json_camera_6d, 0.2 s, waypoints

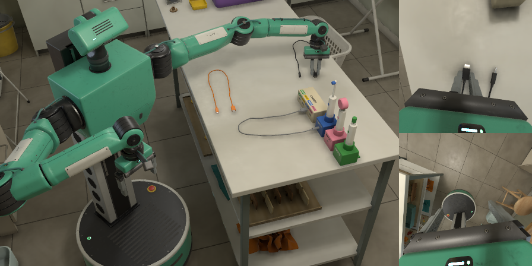R -189 148 1471, 6 73 68, -69 52 -50, 110. L 541 -284 2206, 4 90 44, -100 0 8, 17. Base. Camera 1345, -6 -73 -68
{"right": {"position": [-0.189, 0.148, 1.471], "rotation": [0.723, 0.442, -0.531, -0.688, 0.525, -0.501], "gripper": 0.110}, "left": {"position": [0.541, -0.284, 2.206], "rotation": [-0.072, 0.444, -0.893, -0.997, 0.000, 0.081], "gripper": 0.017}, "base": [0.000, 0.000, 0.000]}

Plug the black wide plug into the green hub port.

{"right": {"position": [-0.189, 0.148, 1.471], "rotation": [0.723, 0.442, -0.531, -0.688, 0.525, -0.501], "gripper": 0.110}, "left": {"position": [0.542, -0.282, 2.207], "rotation": [-0.073, 0.444, -0.893, -0.997, 0.001, 0.082], "gripper": 0.000}, "base": [0.000, 0.000, 0.000]}
